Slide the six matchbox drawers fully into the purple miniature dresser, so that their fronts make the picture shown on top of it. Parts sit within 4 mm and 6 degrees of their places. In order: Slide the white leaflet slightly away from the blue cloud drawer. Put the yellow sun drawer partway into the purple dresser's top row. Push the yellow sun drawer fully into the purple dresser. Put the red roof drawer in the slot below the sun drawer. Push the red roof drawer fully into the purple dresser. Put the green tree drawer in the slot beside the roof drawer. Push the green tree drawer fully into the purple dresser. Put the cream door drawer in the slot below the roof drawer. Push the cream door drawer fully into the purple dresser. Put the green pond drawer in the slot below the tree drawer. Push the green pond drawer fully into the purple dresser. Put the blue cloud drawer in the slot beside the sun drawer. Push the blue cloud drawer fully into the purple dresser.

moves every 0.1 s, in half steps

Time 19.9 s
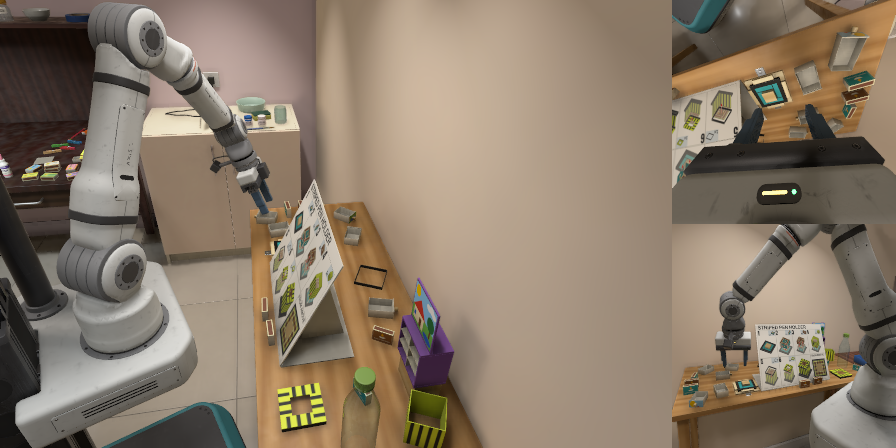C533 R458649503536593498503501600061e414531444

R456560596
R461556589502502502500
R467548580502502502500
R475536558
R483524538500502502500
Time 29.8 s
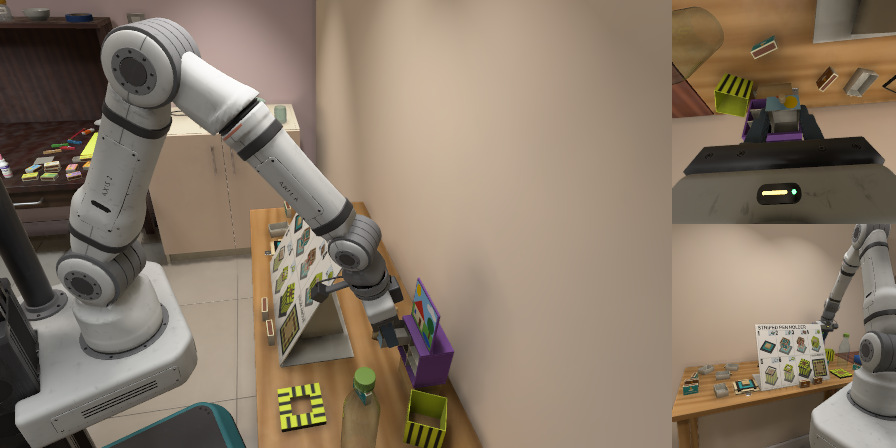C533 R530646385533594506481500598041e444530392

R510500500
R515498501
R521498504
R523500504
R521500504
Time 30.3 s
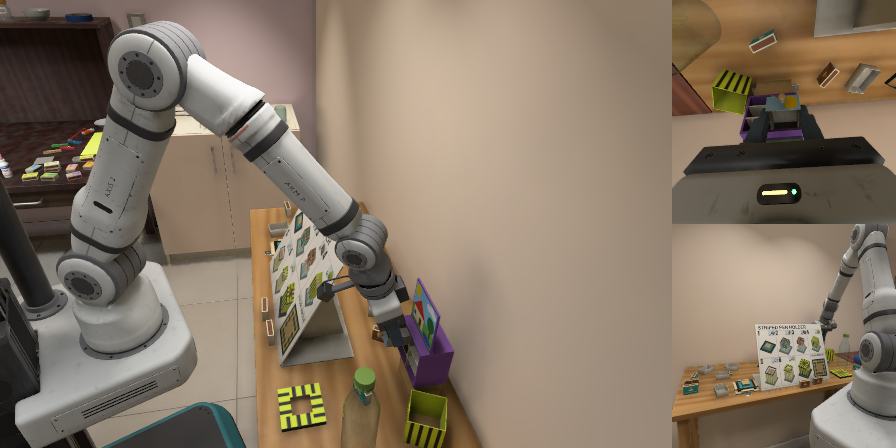C533 R533646386533594506481500598041e445531392

R517500503500500498514
hold
hold
hold
hold
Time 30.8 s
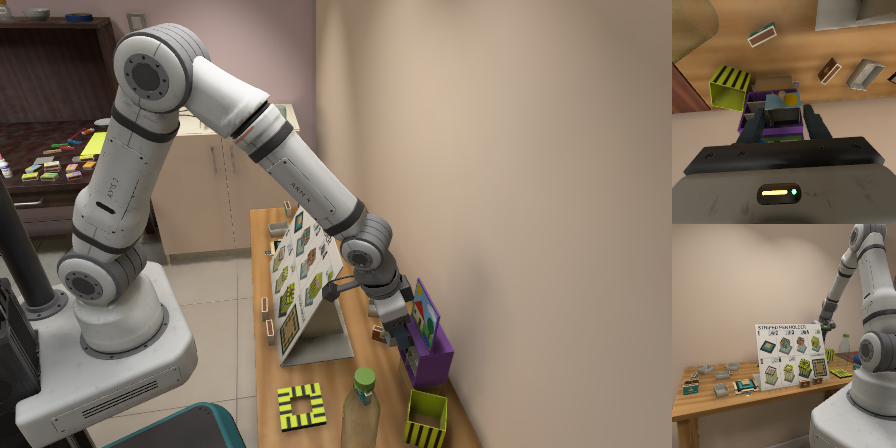C533 R535646386534594506481500598055e447531392

hold
hold
hold
R476500495
R451502489
R438502486
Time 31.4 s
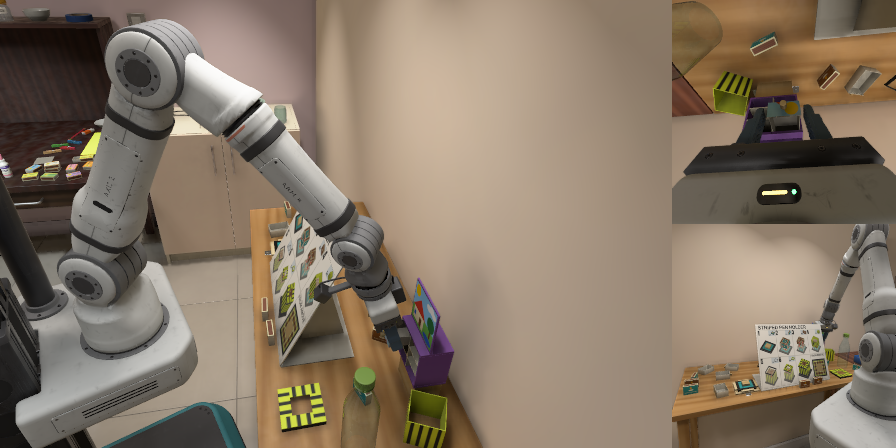C533 R530647385534594506481500598055e443529392

R440504484
R459504469
R483500456
R502500461
R513500475
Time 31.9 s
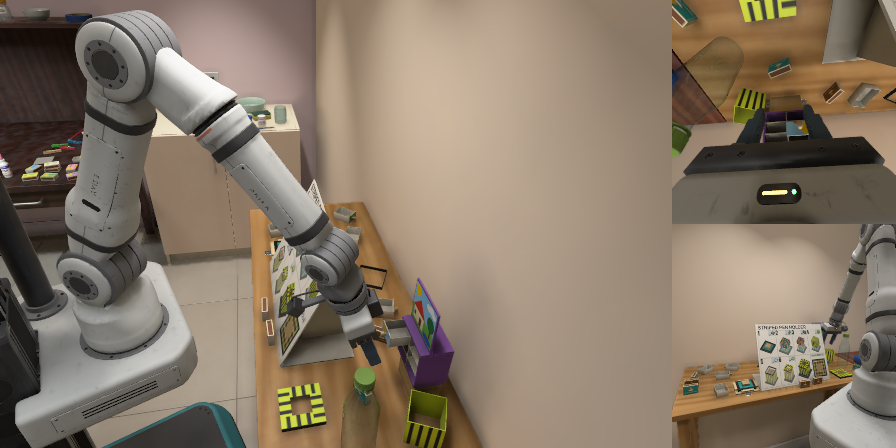C533 R522647377534594507481500598055e438527389

R529500492
R544500505
R551502512
R555498511
R551500510
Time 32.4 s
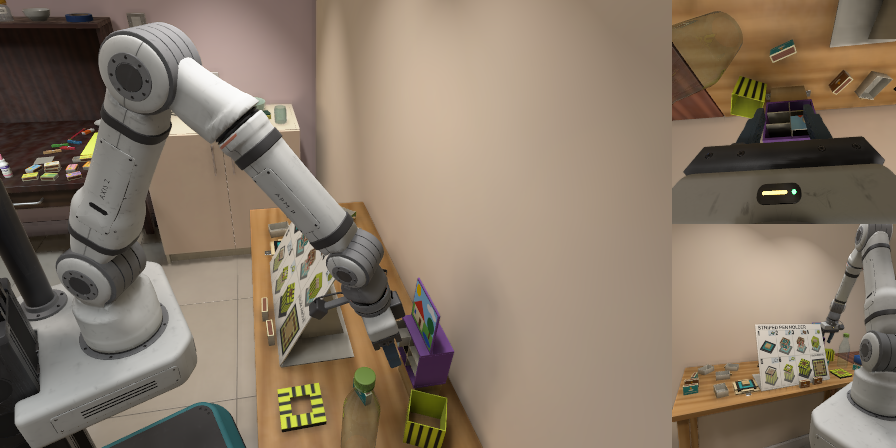C533 R531647377533594506480500598055e446531389

R540500508
R525498505
hold
hold
hold
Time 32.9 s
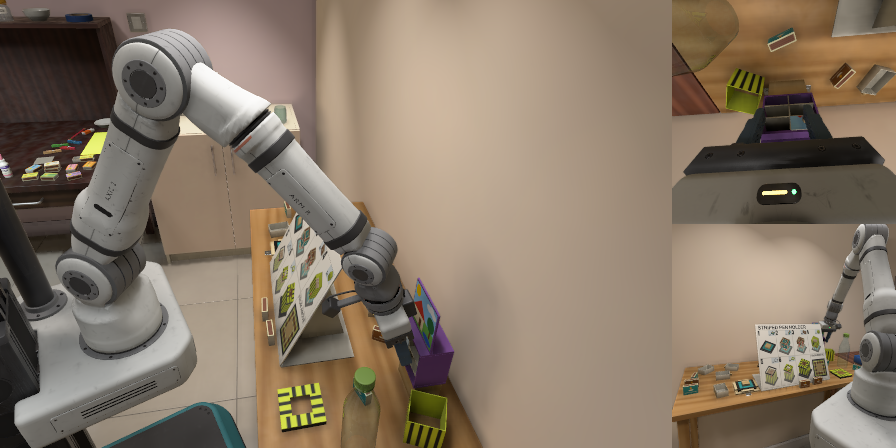C533 R535648378532595507479500598055e448532389

R502498500
R487496496
R466488495501500496500
R454474495502492498505
R465454501500482500500
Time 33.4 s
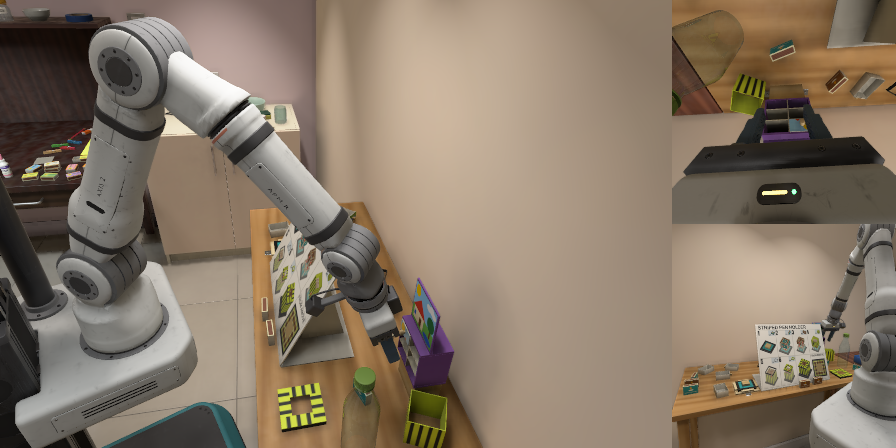C533 R528644377533594508476500597055e442529389

R484438513500470500500
R495418527500458500500
R497406545500448500500
R496408570500442500500
R494420593500438500500
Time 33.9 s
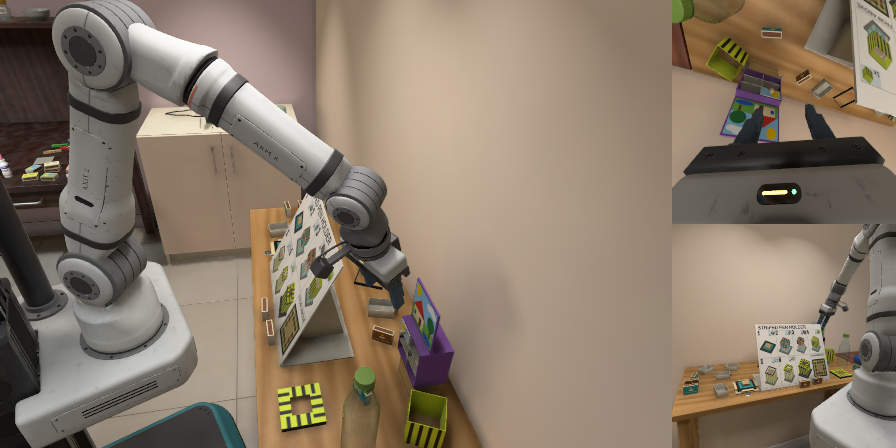C533 R526621390527594521436501577060e431524392

R485434607502436500500
R476444613502434500500
R463456611500432500500
R453466609500432502500
R442474606502430502500
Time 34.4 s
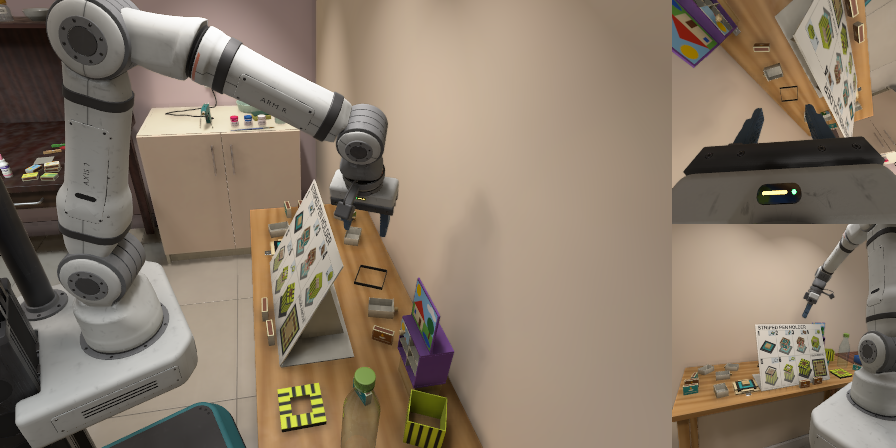C533 R517608420508594533403500524060e425523399

R437482602502430500500
R431490602500430500500
R424496599500432500500
R419502596502432502500
R416506592502430502500
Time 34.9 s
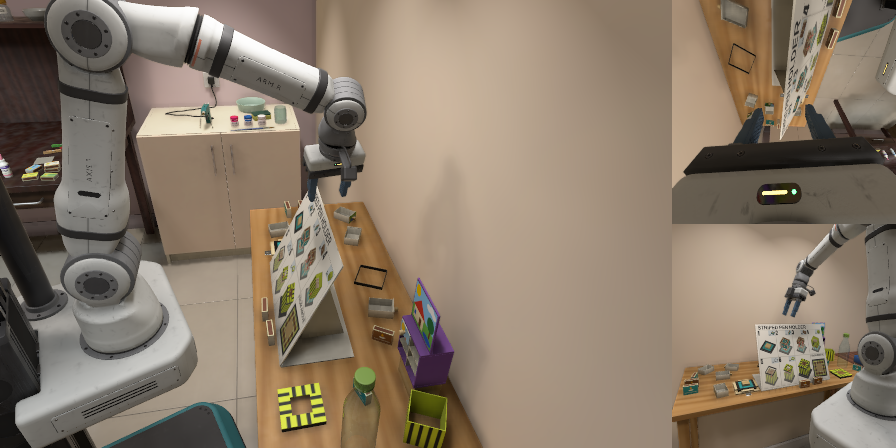C533 R497606446487594531408500460060e421522404

R417514594500430500500
R419524596500432500500
R424536597500432502500
R432546597500434502500
R442558597500438500500
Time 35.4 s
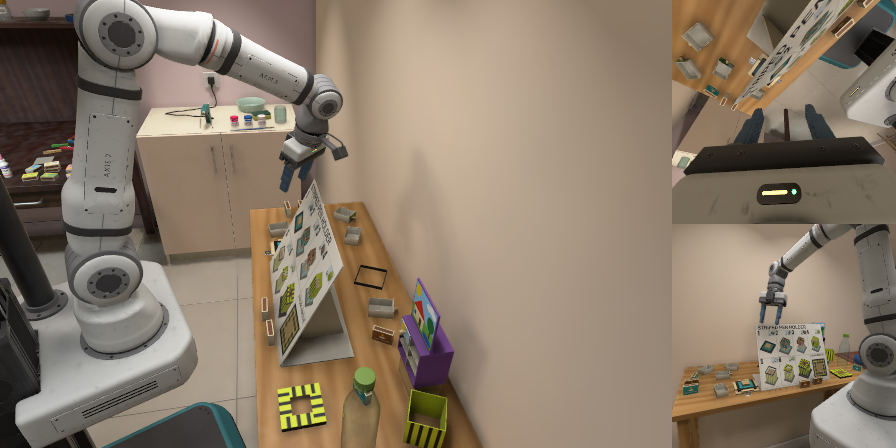C533 R477615472471594516450500413060e423523414

R450566596502440500500
R460576594502444502500
R467584592500450502500
R475592589500454500500
R482596585502456500500
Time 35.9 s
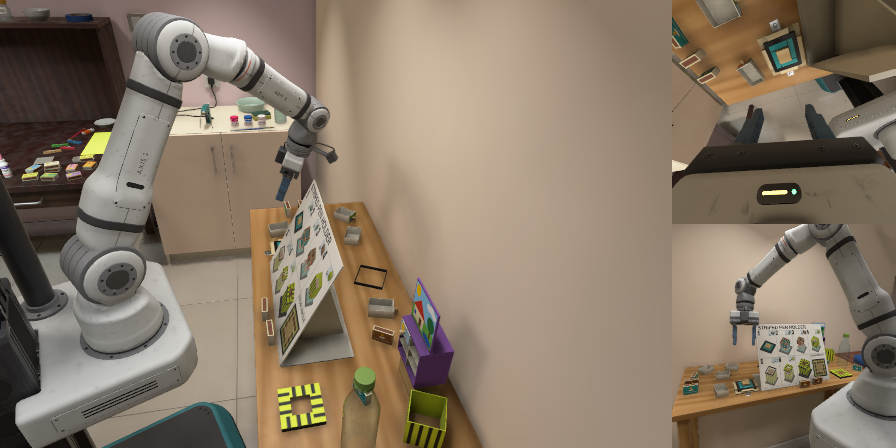C533 R468636497466594500498499400060e434533436

R490600582502460500500
R495602578502464500500
R500598571502468500500
R504588560500474500500
R504566542500482500500
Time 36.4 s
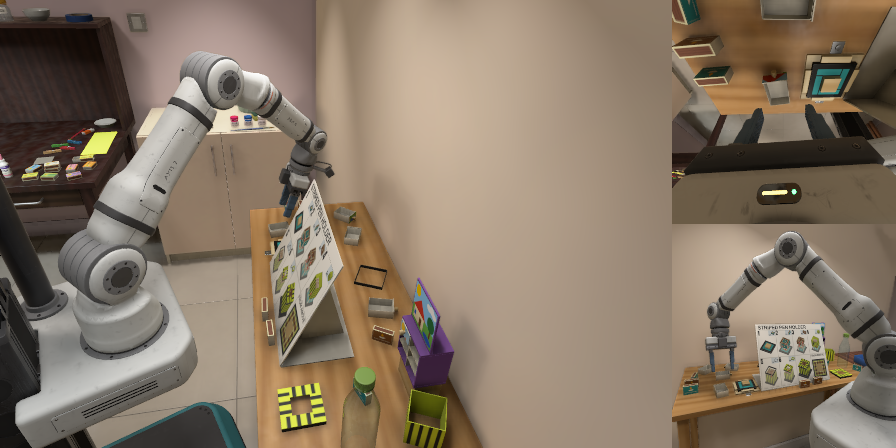C533 R468660516467594489529499404060e443552459

R504544528502488498500
R503524514502494498500
R502514508
R501508504
R501504504500498500500
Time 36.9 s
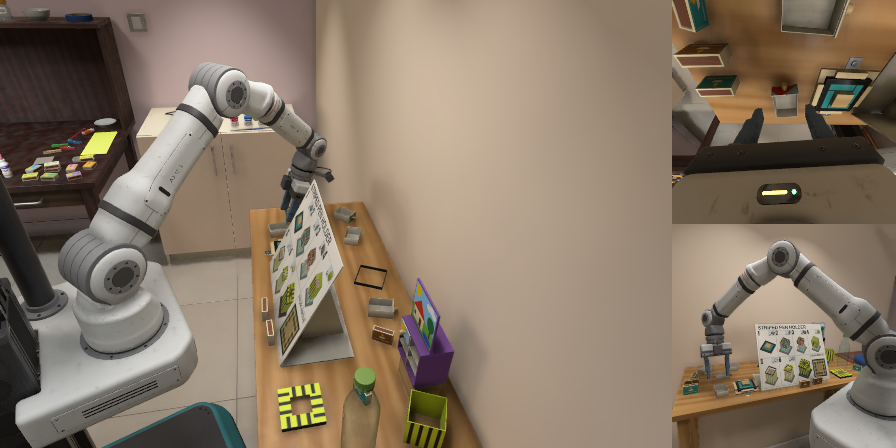C533 R469666519468594488533500405060e444558464

hold
hold
hold
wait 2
R495508497
R493518495500502500500
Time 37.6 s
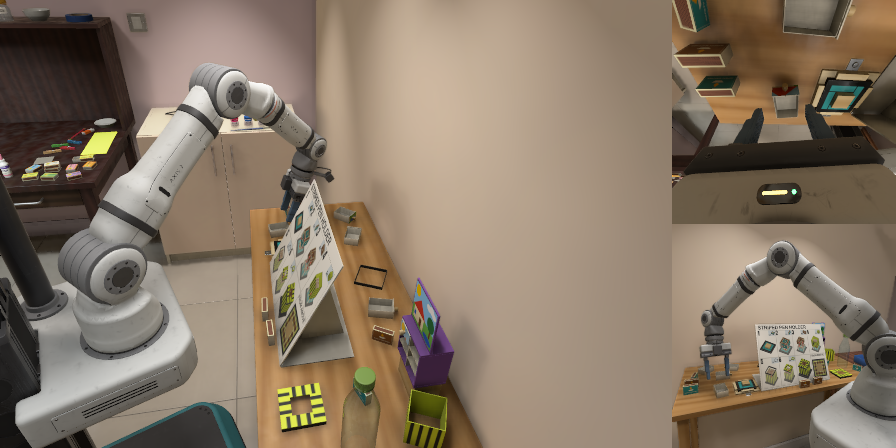C533 R468666519468594488533500406060e444558464

R491532494
R488542490502502500500
R486540491
R488532492
R495520495
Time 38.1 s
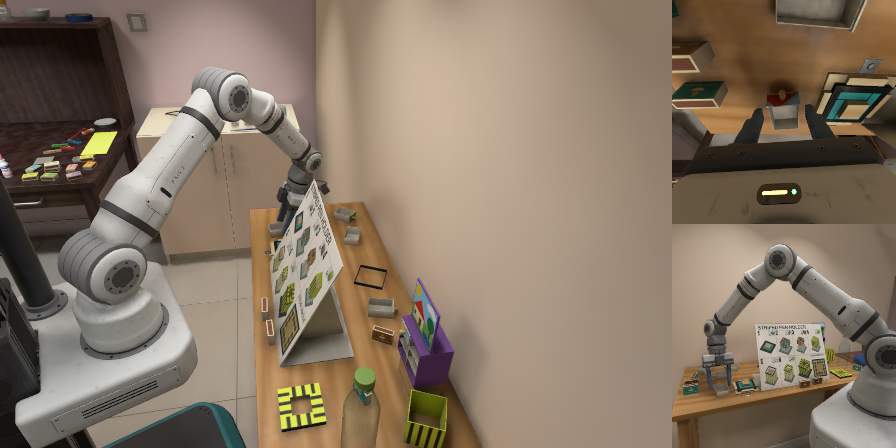C533 R465676517468594489532500405060e445561466

R498510498
hold
hold
hold
R500500498500502500480
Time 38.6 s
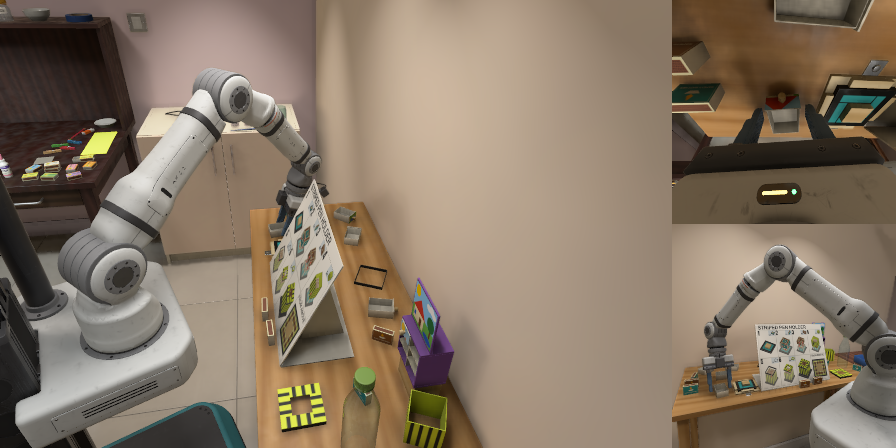C533 R465677517468594489532500405060e445561466

hold
R500498500500500500500
hold
hold
hold
R500498500
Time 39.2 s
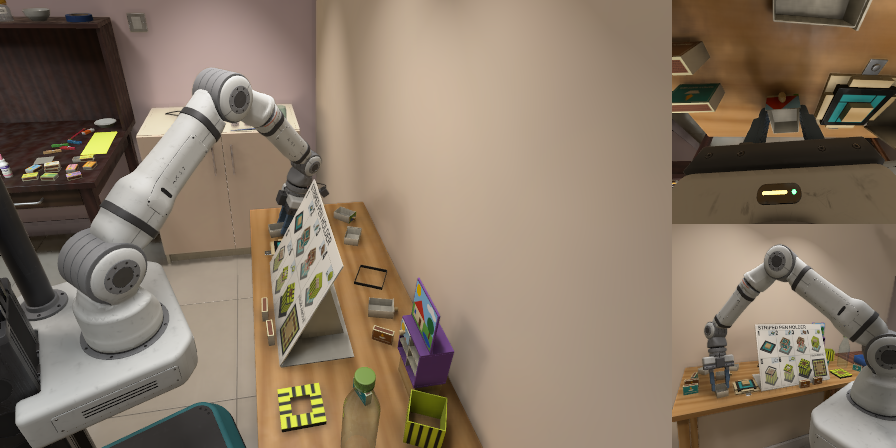C533 R465677517468594490532500405042e445561466

R500488500
R500472498
R499448496500502500500
R501428494500504500500
R500418480500514500500
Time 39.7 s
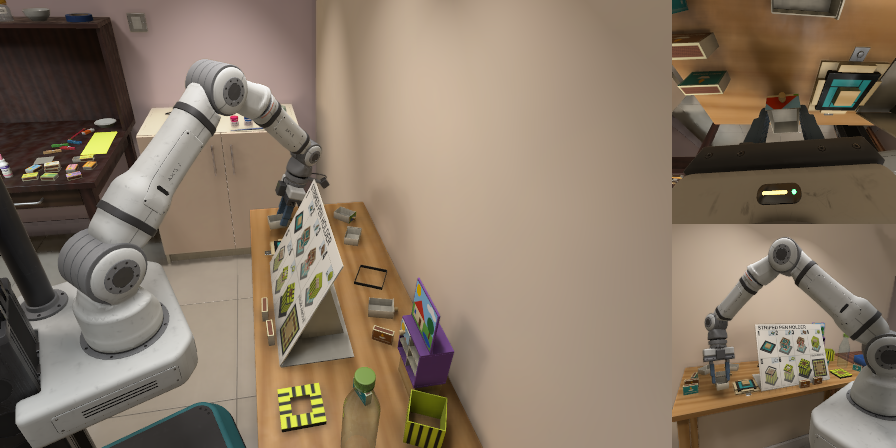C533 R465667516468594490530500405042e443555462

R499418465500526498500
R500414447500538498500
R504408436500544498500
R508406429500548498500
R511408424500552498500
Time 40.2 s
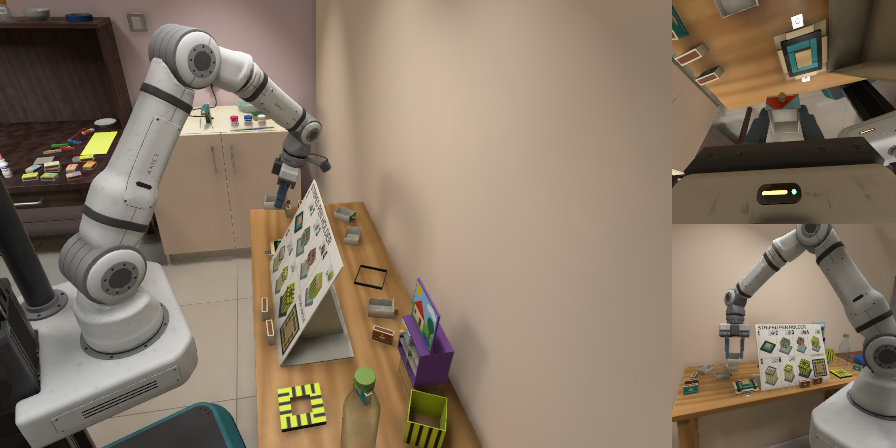C533 R466643502468595502495501400042e435536442

R517410421498554498500
R524414418498554498500
R532420416498556498500
R540426413498556498500
R547434411498556498500
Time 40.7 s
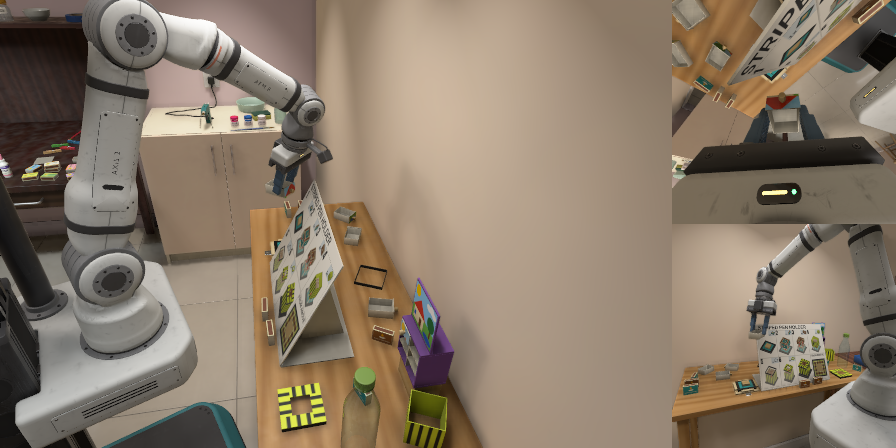C533 R472621479475595517445501416042e423524418

R553442410498558498500
R563450408498558498500
R569458407496558499500
R575468407496556499500
R580478409498554498500
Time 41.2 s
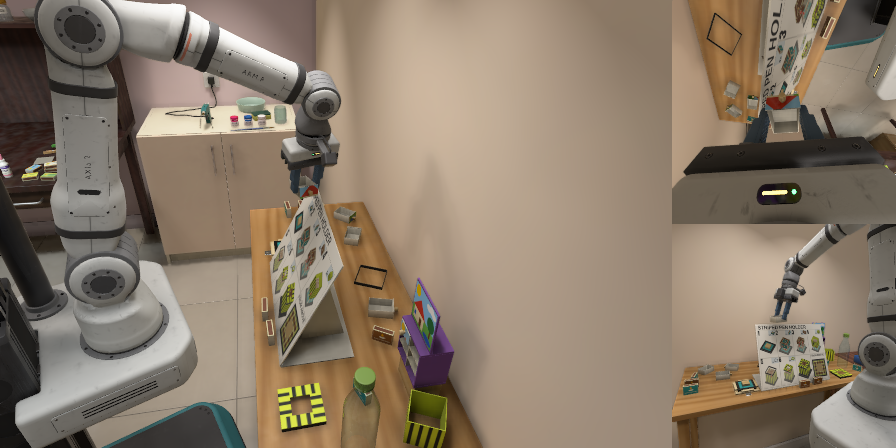C533 R489608454488596525410500457042e416521406

R584484408498554500500
R583490406498556500500
R581496404498558498500
R576500401496560499500
R571508398496562501500
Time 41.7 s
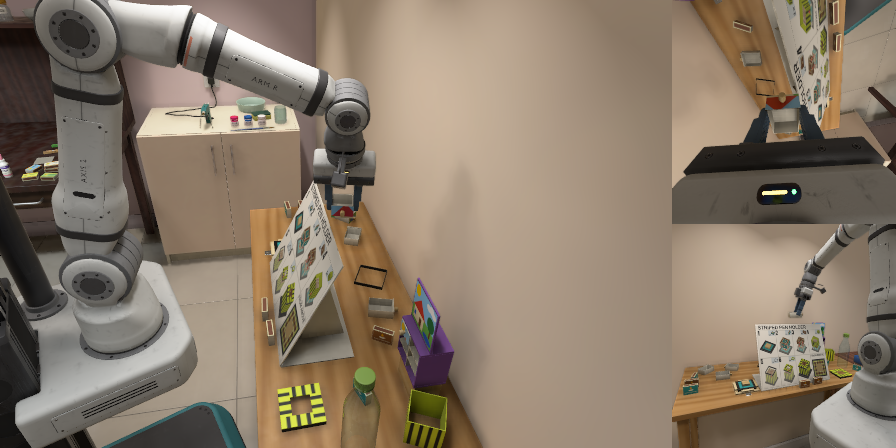C533 R509605428503596527400500509042e421521401

R567516395496564501500
R556524393496564501500
R544532393496566501500
R530542396496566501500
R518552398496566501500
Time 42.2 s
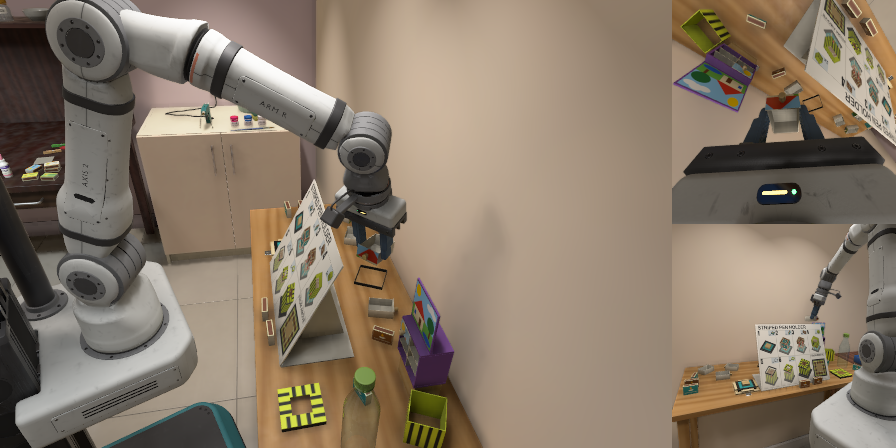C533 R521611403515597520420499560042e427523396

R508564409496562503500
R499574423496558503500
R494586448496548503500
R495592473496538503500
R496596491496530503500
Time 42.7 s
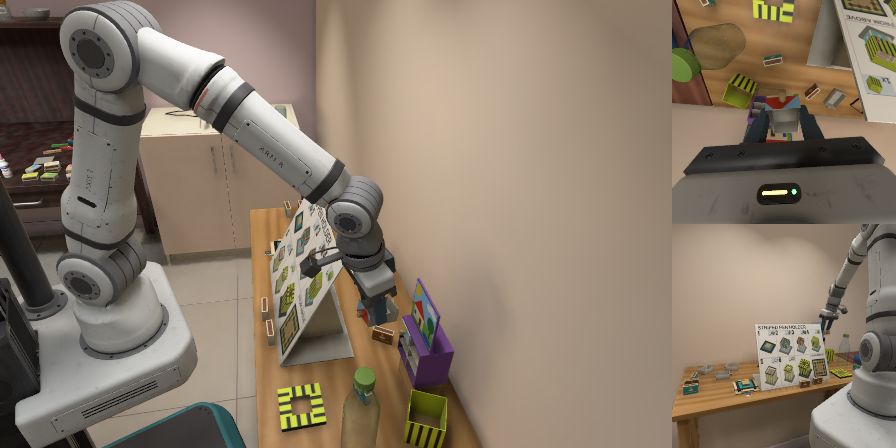C533 R522633383520598508464500593042e434526392

R496592503499526504500
R500578508498520509500
R508562509496514511500
R518538507495508515500
R522518506496504519500
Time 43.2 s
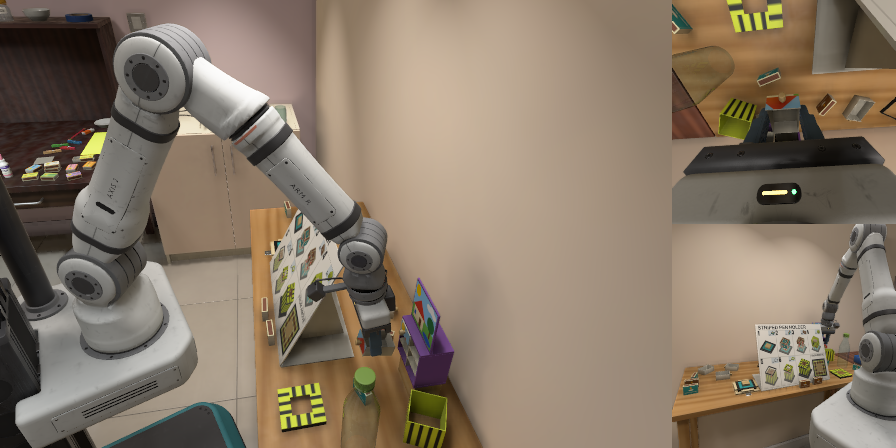C533 R523651384512599502480500598042e448532392

R517506505497502515500
R511502502500500508500
hold
hold
hold
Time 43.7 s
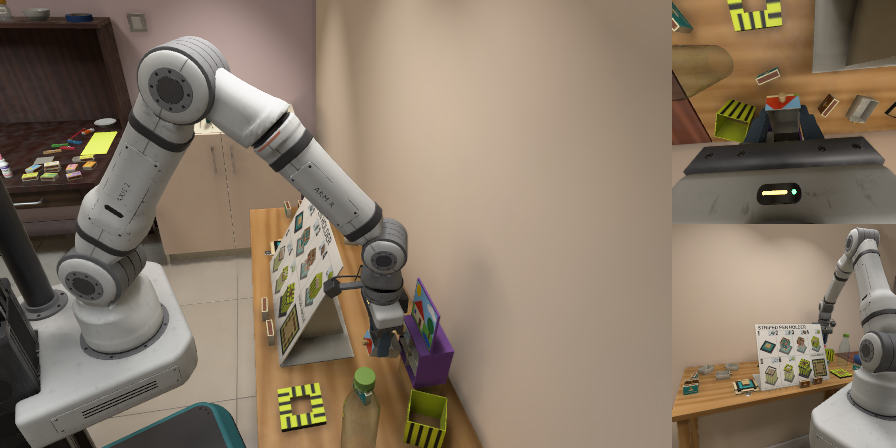C533 R526652384505600501481500598042e453535392

R507498503498500500500
R515496503
R519496504
R515494503
R509494502502502491500
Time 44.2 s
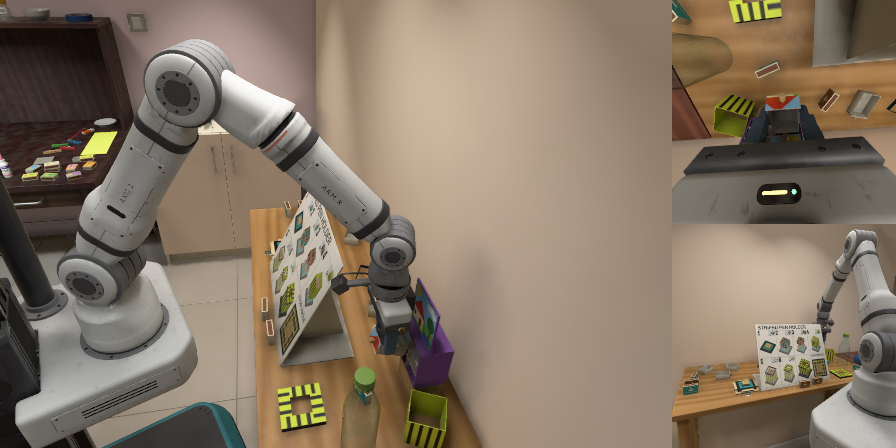C533 R529652385505600500481501598042e455536393

R506494501504502479500
R504496501506500470500
R504500501506500468500
R508506500506500468500
R512508500505500473500
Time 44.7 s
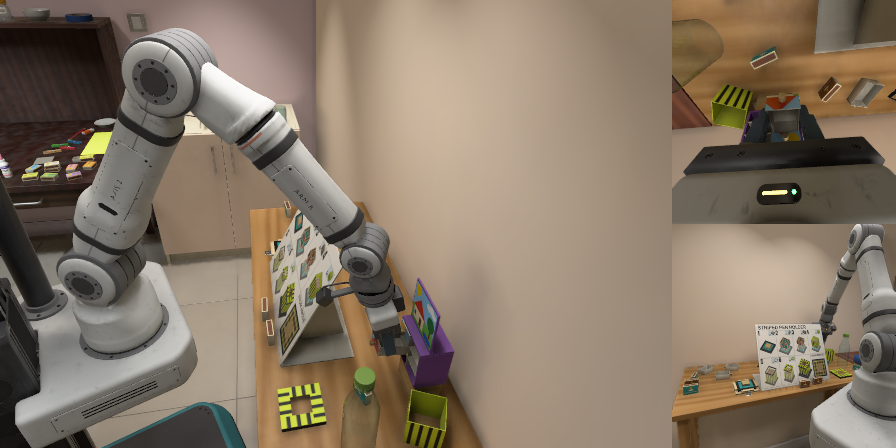C533 R530653385528596505482500598042e449532392

R510504500503500483500
hold
R504500499
hold
hold
R508498500
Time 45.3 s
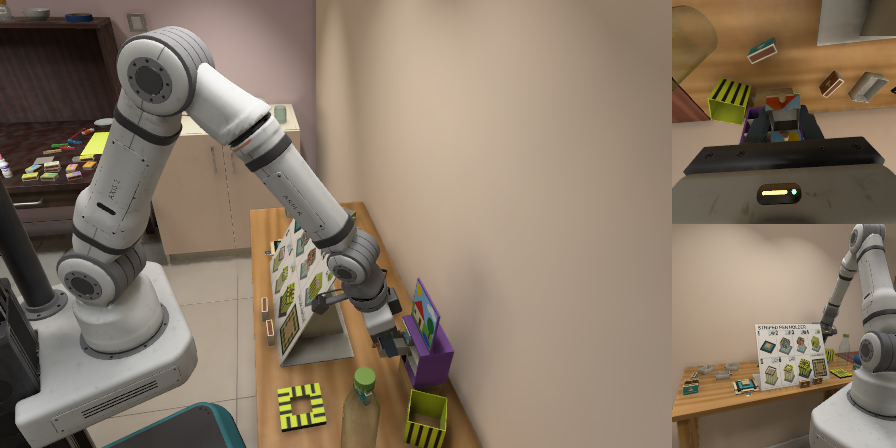C533 R531653386534594506481500598042e448532392

R512498500500500498500
R516498501
R519498502
R517500503
R513500502502500498514
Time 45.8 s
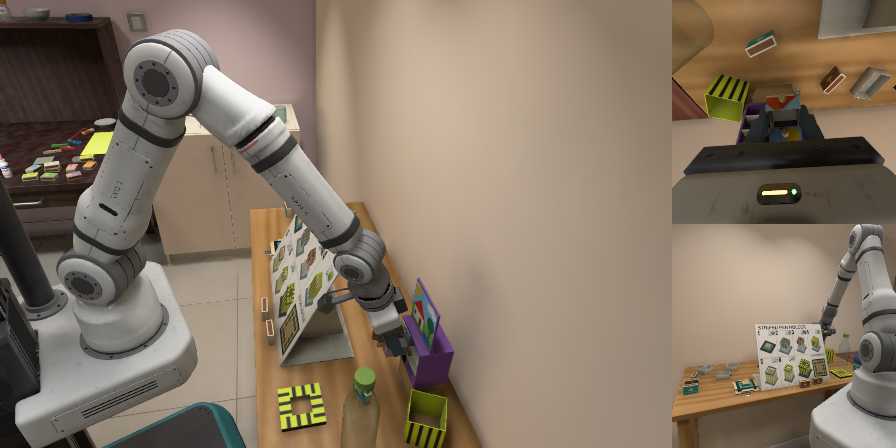C533 R534653386534594506481500598042e450533392

R510498500
R506498499500500498500
hold
hold
hold
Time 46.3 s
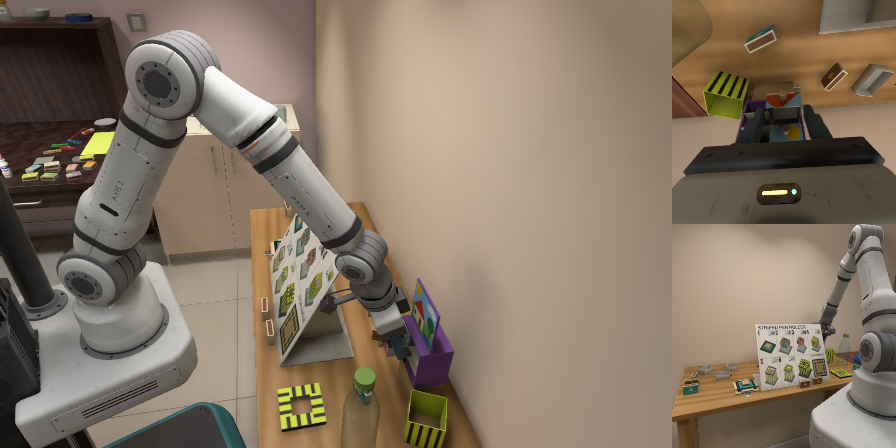C533 R535653386536593506481500598056e450533392

R477502496
R451502491
R434504487
R435506482
R457506470
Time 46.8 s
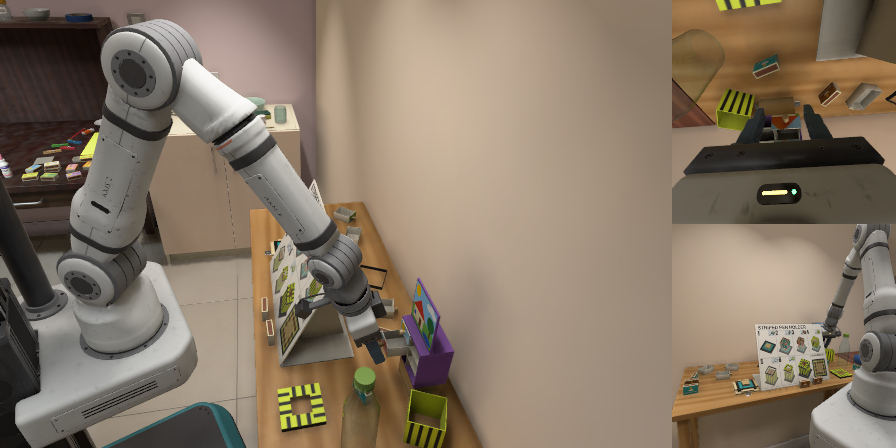C533 R523654384536593507481500598056e443530391

R483502456
R502500461
R515500475
R531500494
R548502505
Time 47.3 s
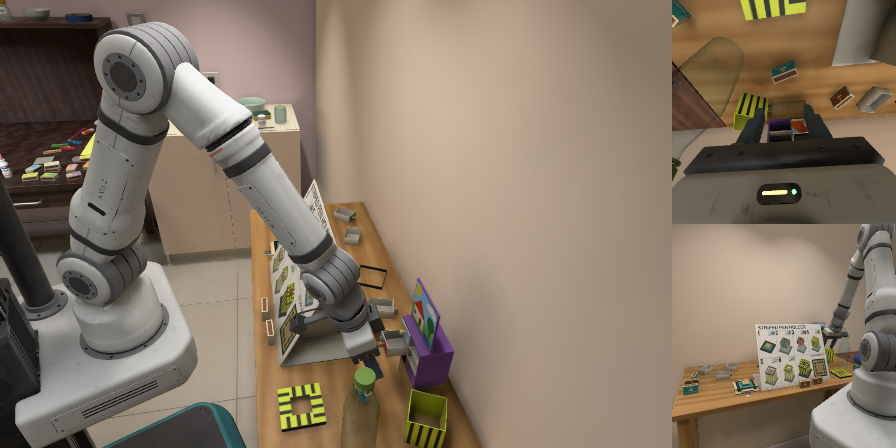C533 R524654376535593507481500598056e444531387

R555500511
R558498513
R549500513
R538500509
R523498504
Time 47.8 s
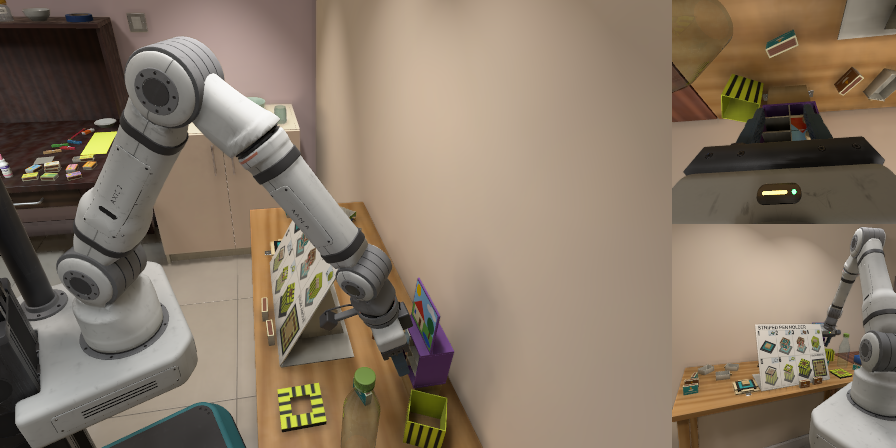C533 R535655378534594507480500598056e452535388

hold
hold
hold
R506498499
R491496498
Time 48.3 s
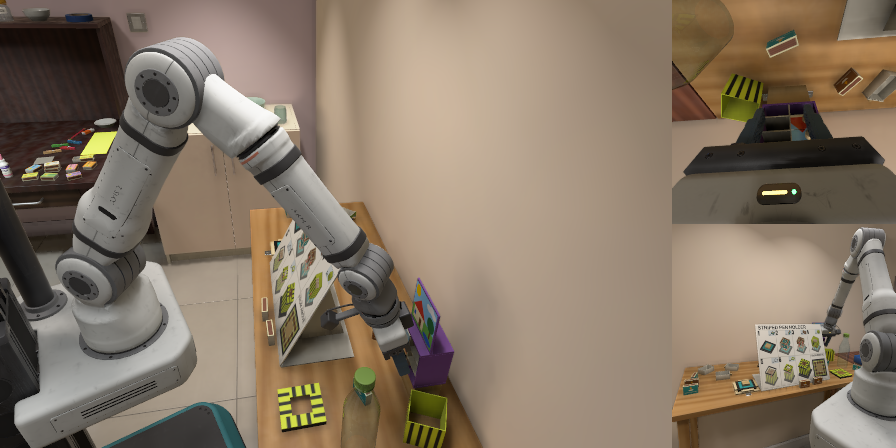C533 R535654378534594507480500598056e452534388

R471488496501502496500
R452476493502498498505
R463452497500492498500
R481432508500486500500
R494414520500478502500
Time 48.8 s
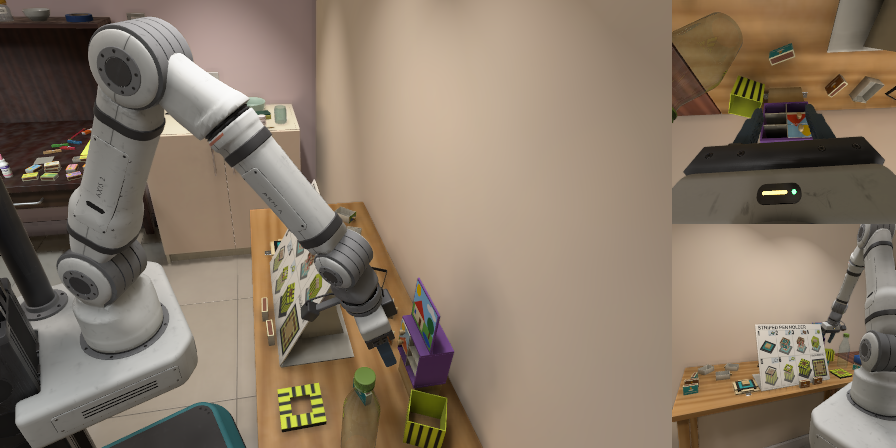C533 R527645378535593509475500597061e440528389

R498406531500474502500
R502420553500474502500
R503446575498476502500
R505476597497476505500
R505496615497474505500
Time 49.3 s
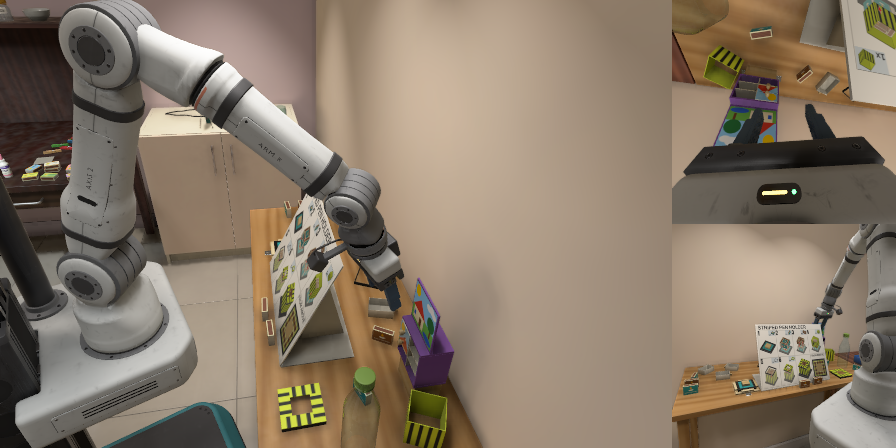C533 R527627395530594515453501588061e432525395

R502508622499472506500
R498514623499468504500
R496518621498462502500
R494524622498458502500
R493526620498456502500
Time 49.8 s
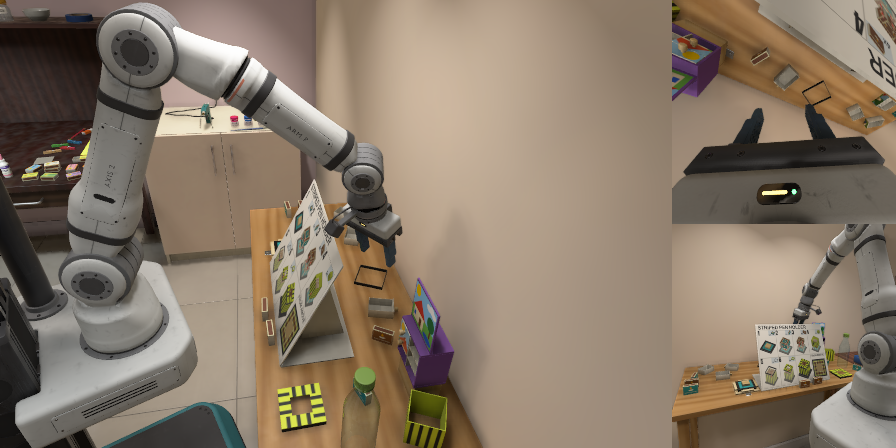C533 R527631428520596521427501568061e438527404

R491528620500452502500
R487530619500448502500
R485534617500446500500
R482536616500448500500
R478538615500452500500
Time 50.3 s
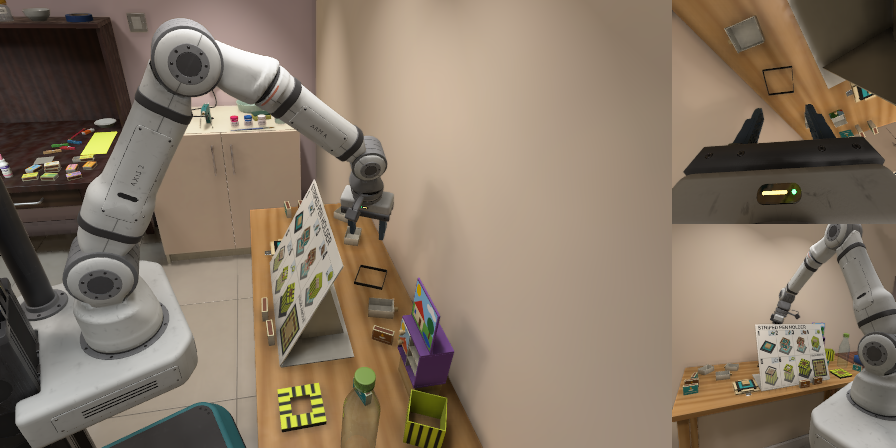C533 R524640460507596526404500527061e447533417

R471542612500458500500
R463544609500464500500
R456546605500470500500
R451546602500476500500
R446548596500482500500
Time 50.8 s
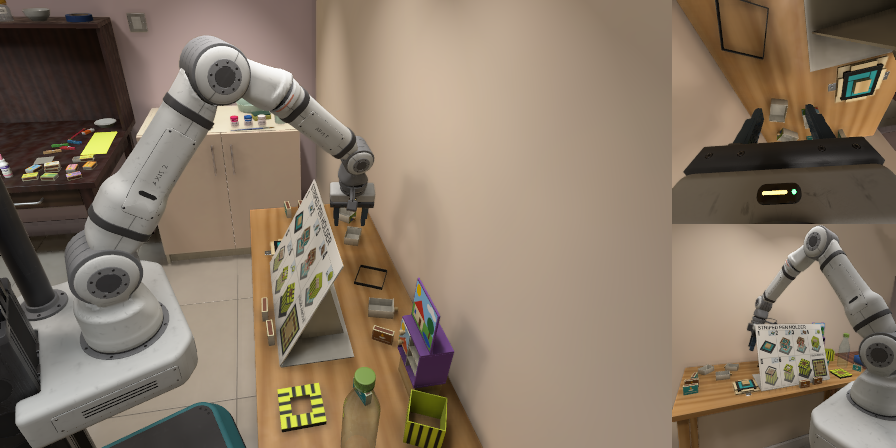C533 R514652489499597525400500495061e452542434

R443548593500486500500
R441546583498492500500
R445542572498496500500
R459530551
R474518532
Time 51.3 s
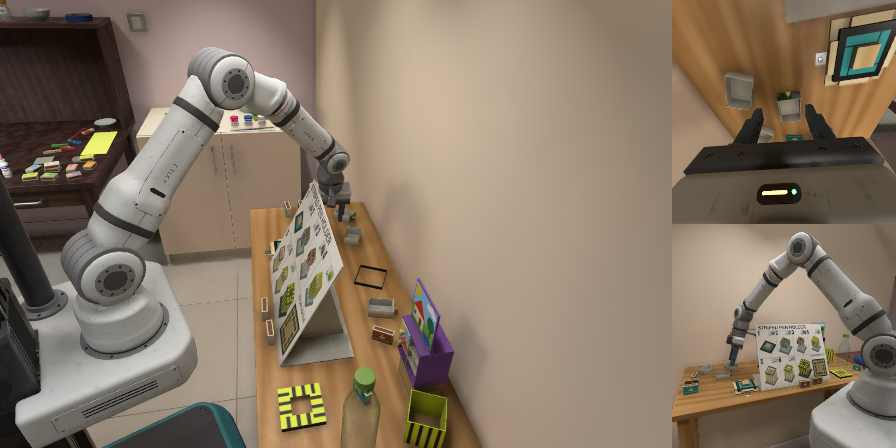C533 R500664511497597524401500487061e450548448

R485510517
R490506510
R495502505
R496500501
R498500500
